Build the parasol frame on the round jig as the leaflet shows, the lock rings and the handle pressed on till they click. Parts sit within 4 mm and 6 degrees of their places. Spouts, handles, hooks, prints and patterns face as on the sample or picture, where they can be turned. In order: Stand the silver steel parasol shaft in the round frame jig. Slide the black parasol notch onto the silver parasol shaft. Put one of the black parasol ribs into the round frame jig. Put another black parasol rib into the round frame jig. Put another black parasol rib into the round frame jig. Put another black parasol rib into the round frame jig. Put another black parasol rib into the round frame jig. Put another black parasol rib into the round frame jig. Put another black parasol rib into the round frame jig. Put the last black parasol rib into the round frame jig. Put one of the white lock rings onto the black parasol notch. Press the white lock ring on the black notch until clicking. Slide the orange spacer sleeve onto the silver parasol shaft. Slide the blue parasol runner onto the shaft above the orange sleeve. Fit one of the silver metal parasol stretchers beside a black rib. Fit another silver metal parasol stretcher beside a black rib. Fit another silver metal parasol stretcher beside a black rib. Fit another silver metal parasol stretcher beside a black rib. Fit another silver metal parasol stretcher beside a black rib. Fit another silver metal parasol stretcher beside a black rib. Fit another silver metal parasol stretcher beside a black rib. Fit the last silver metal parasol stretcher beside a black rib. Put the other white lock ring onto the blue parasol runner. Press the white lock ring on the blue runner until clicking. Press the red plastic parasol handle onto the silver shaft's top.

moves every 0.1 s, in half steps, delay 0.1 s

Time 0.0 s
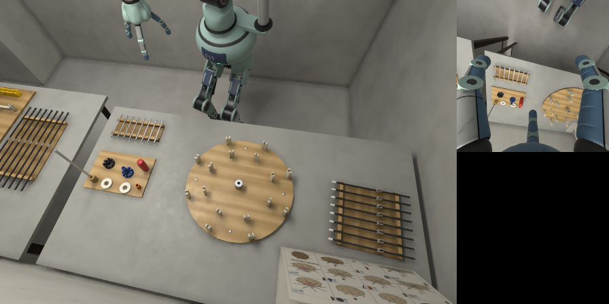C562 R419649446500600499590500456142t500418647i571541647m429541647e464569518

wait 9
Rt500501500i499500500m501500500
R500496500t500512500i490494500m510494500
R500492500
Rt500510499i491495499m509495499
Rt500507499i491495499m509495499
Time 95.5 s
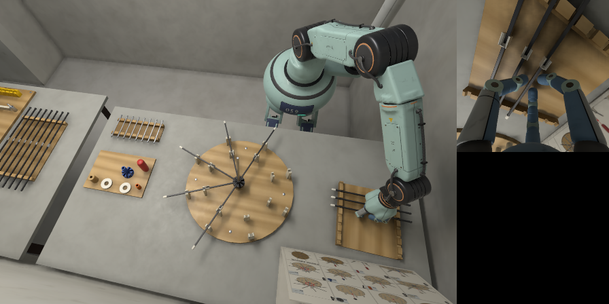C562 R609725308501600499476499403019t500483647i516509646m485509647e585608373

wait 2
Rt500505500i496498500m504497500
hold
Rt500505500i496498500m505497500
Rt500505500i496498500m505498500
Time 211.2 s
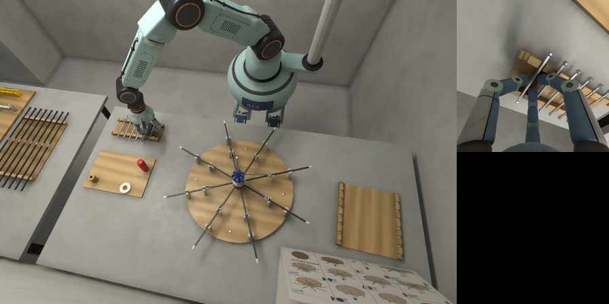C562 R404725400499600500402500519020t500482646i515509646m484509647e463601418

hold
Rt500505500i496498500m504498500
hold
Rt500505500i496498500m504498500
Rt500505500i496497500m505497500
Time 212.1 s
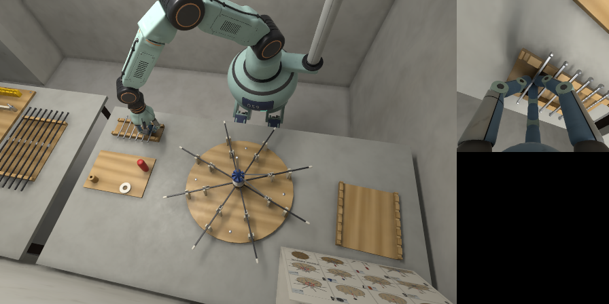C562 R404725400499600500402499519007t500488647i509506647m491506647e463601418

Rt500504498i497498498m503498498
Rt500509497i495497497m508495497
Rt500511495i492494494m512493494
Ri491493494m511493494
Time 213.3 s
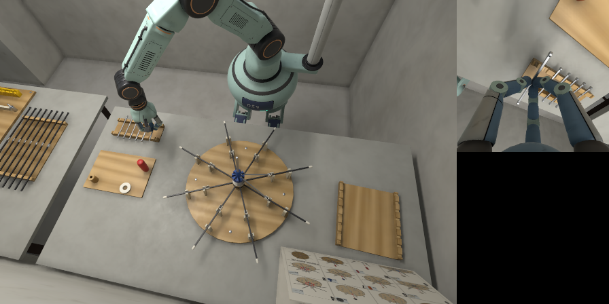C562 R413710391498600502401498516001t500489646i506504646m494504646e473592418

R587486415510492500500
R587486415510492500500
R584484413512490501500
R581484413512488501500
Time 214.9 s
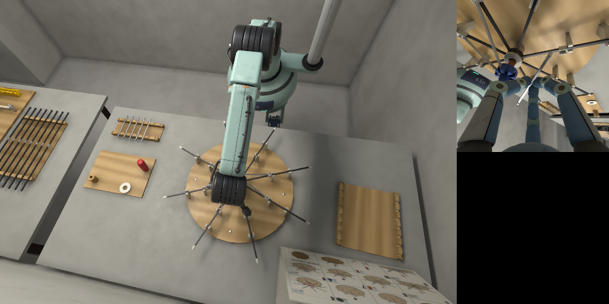C562 R491696322491592538402498482001t500489646i506504646m494504646e509608380

R557522471507496498500
R528532493
R506528505
R499514504
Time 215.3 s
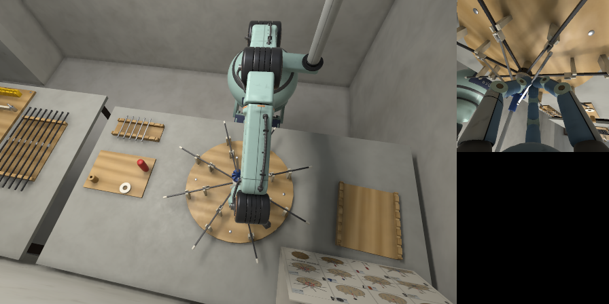C562 R501701317491591541402500479001t500489646i506504646m494504646e514618374

hold
hold
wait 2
R500502503
R501504506
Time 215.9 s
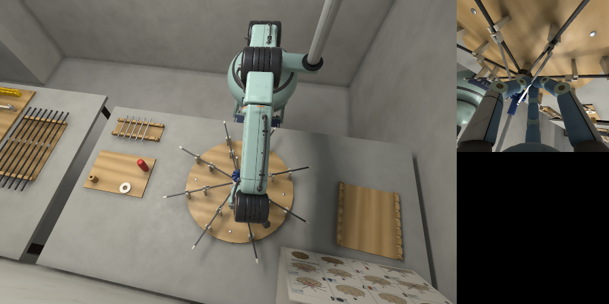C562 R501702317491591541402500479001t500489646i506504646m494504646e514618374

R500508507500502500500
R500514507498504499500
R499516504
R500516500
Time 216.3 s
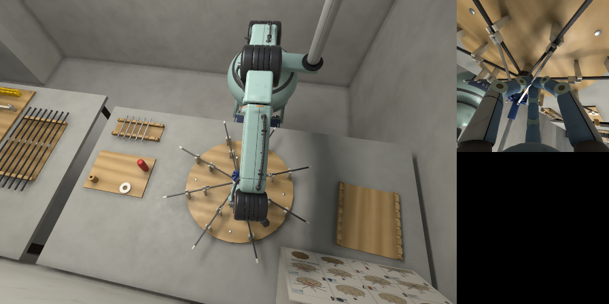C562 R501704319493591541402500481001t500489646i506504646m494504646e514617374

R500514500
R500508500500498500500
hold
hold
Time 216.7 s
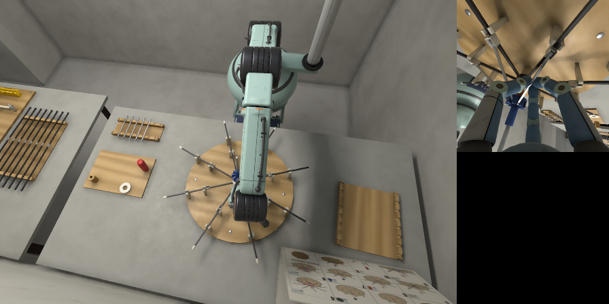C562 R501707319492591540402500480001t500489646i506504646m494504646e514618374

R500500500t500507497i493495496m507495496
Rt500502499i498498499m503498499
Rt500499500i501501500m499500500
Rt500497500i503502500m497501500
Rt500495499i504502499m496502499
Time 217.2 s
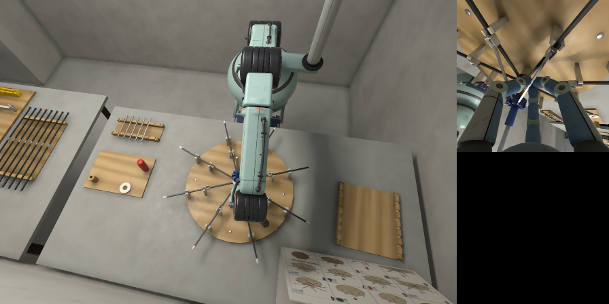C562 R501707319492591540402500480003t500488647i507504647m494505646e514618374

Rt500494499i507504500m493504500
Rt500497500
Rm495502501
R501498498i502501500
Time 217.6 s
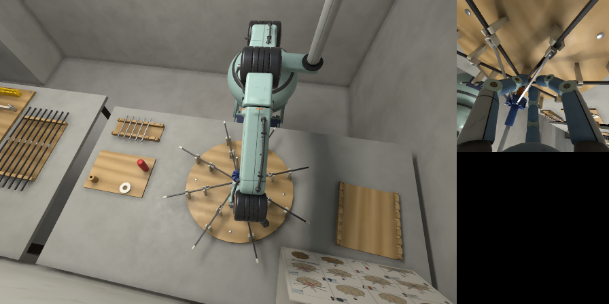C562 R501707319492591540402500480016t500482646i513508646m487508646e514618374

R502480491i501500500
R502462484
R494456485497502500500
R479460494494504501500
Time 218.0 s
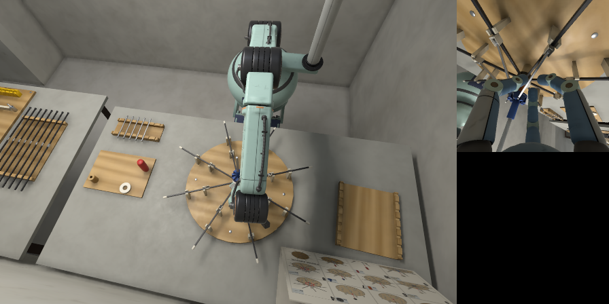C562 R501702317492591540402500480019t500482647i515509647m485509646e514618374

R448478523492508501500
R419498551486512502500
R403510569482514501500
R400514575483514500500
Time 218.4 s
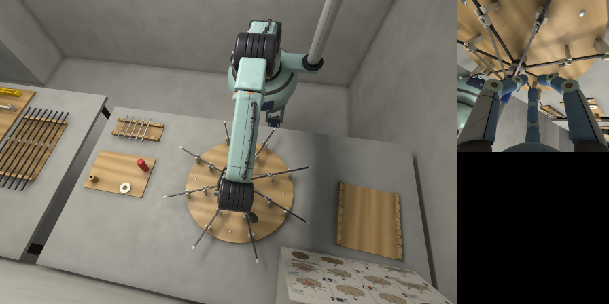C562 R491698321493594534401498486019t500482647i515509647m485509646e509609380

R404514578483514500500
R406514582484514501500
R408516586487512500500
R411516588488510499500
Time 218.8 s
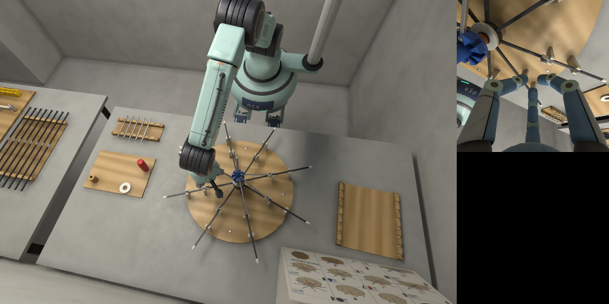C562 R472701336496597523400497496019t500482647i515509647m485509646e500596393

R411514588490508500500
R409512587492508501500
R408512586492508501500
R408512586492508501500
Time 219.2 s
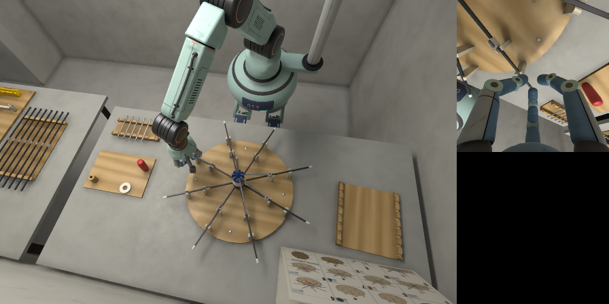C562 R450704357498599514400498505019t500482647i515509647m485509646e493590403

R406512584492508501500
R403512582493506500500
R402512579494506501500
R401512578493508502500
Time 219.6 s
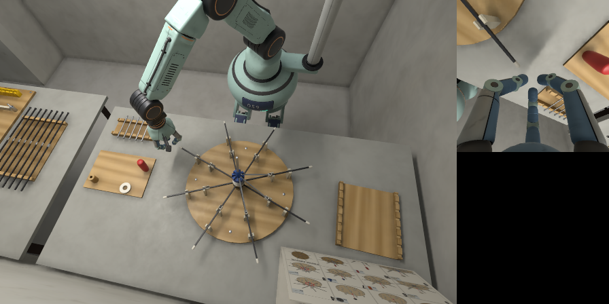C562 R429707376499600508401499511019t500482647i515509647m485509646e483590411

R404512578492508501500
R403516575493506500500
R414526568494506501500
R425536559496504502500
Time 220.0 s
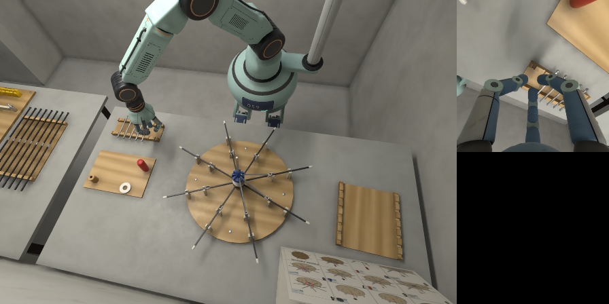C562 R408710392500600502401499516019t500482647i515509647m485509646e471594417

R455540536496502502500
R482538514499502502500
R496524502
R501508498
